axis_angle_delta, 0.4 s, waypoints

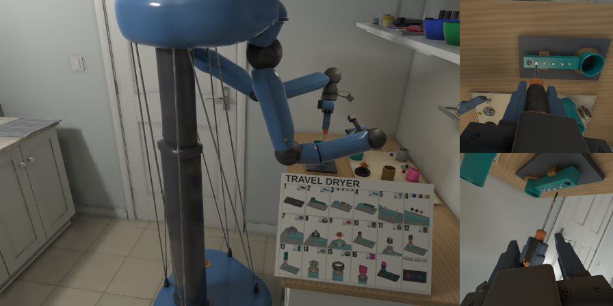R 512 -297 1021, 47 81 -34, -81 26 -52, 56. L 547 -190 1036, 0 0 -100, 87 49 0, 31. Base. Camera -721 -939 1547, 61 67 -42, 74 -67 0

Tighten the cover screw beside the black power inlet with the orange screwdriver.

right position: 0.0 0.0 0.0; rotation: 0.58 0.81 0.00 0.4
left position: -0.1 0.1 -0.6; rotation: -0.10 -0.17 -0.98 0.1; gripper: 0.0
base: 0.1 0.0 0.0
